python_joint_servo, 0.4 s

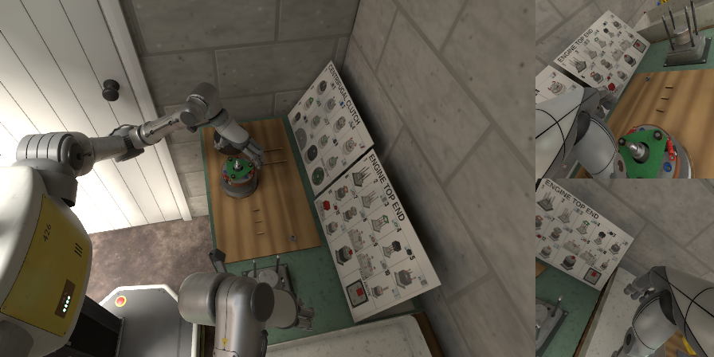R joints 78 53 -53 118 -118 96 -105, 553 -96 311, 0 0 -100, 100 0 0, 104, tips 9 -10 133, 25 112 135, 7 113 135, -11 113 131. L joints 0 43 19 128 64 -92 -9, 477 445 152, 0 -1 -100, -87 50 -1, 104, tips 6 35 120, 25 -137 116, 6 -135 118, -13 -124 119. Torso joints 732. Base. Camera 511 -262 1041, 6 57 -82, 100 -7 2
right.servo_j([1.368, 0.923, -0.930, 2.055, -2.066, 1.676, -1.832])
right.gripper.move(0.104)
right.move_thumb(0.009, -0.010, 0.133)
right.move_index(0.025, 0.112, 0.135)
right.move_middle(0.007, 0.113, 0.135)
right.move_ring(-0.011, 0.113, 0.131)
left.servo_j([0.000, 0.759, 0.340, 2.240, 1.122, -1.608, -0.161])
left.gripper.move(0.104)
left.move_thumb(0.006, 0.035, 0.120)
left.move_index(0.025, -0.137, 0.116)
left.move_middle(0.006, -0.135, 0.118)
left.move_ring(-0.013, -0.124, 0.119)
torso.move(0.732)
base.move(0.000, 0.000, 0.000)

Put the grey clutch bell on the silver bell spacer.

left.servo_j([-0.003, 0.765, 0.353, 2.237, 1.129, -1.611, -0.159])
left.move_thumb(0.006, 0.036, 0.117)
left.move_index(0.025, -0.138, 0.117)
left.move_middle(0.006, -0.138, 0.117)
left.move_ring(-0.011, -0.138, 0.113)
